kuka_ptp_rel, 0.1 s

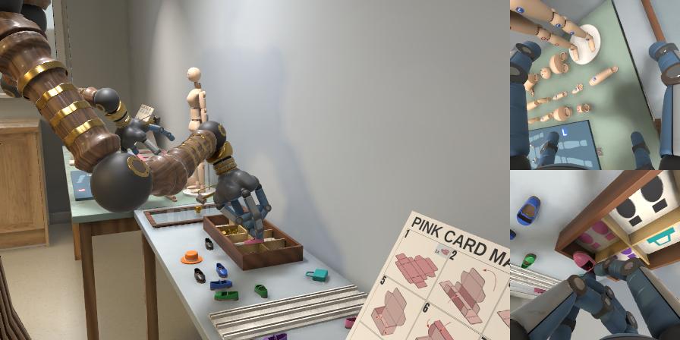R joints 49 42 -97 108 14 -101 47, 649 -180 80, 36 -29 -89, 93 16 32, 0, tips 0 34 114, 11 0 176, 0 -8 139, -11 0 176. L joints 107 69 -129 144 8 -81 165, 447 467 180, 52 35 -78, 45 -89 -10, 195, tips 0 110 179, 110 0 179, 0 -110 179, -110 0 179. Torso joints 460. Base. Camera 278 -1301 500, 30 93 -21, 95 -31 0

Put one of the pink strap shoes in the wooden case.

R: PTP_REL {A1 -0.33, A2 -0.16, A3 0.04, A4 -0.20, A5 -0.16, A6 0.01, A7 0.16}
